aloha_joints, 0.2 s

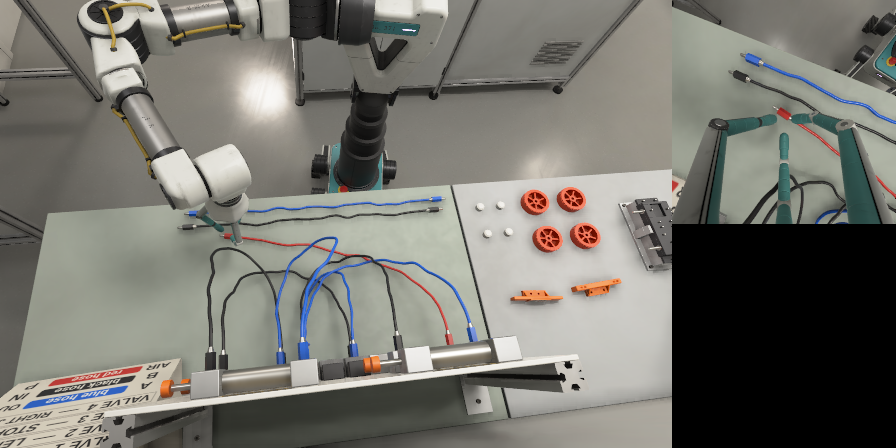R joints 113 66 -108 105 -92 93 127, 490 -352 61, 0 -17 -98, -2 98 -17, 26, tips 0 -19 199, 17 10 199, -17 10 199. Torso joints 291. Base. Camera 797 -125 904, -38 3 -93, -6 100 6
[1.969, 1.144, -1.885, 1.826, -1.599, 1.618, 2.211, 0.15, 0.000, -0.019, 0.199, 0.017, 0.010, 0.199, -0.017, 0.010, 0.199, 0.291, 0.000, 0.000, 0.000]

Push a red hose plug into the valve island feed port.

[1.919, 1.138, -1.899, 1.821, -1.624, 1.573, 2.272, 0.06, 0.000, -0.016, 0.198, 0.014, 0.008, 0.198, -0.014, 0.008, 0.198, 0.291, 0.000, 0.000, 0.000]
